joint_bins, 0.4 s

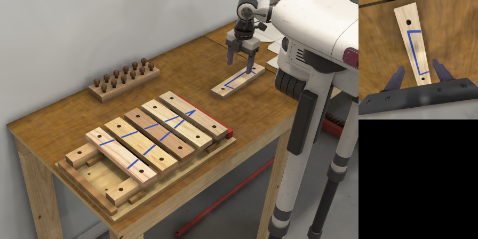R joints 92 91 -86 127 -87 93 -59, 579 -183 79, 0 0 -100, -100 -7 0, 72. Torso joints 615. Base. Camera -292 1008 994, 54 -56 -63, -69 -72 4

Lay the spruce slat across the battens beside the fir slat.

128 124 120 128 120 124 128 168 128 128 128 128
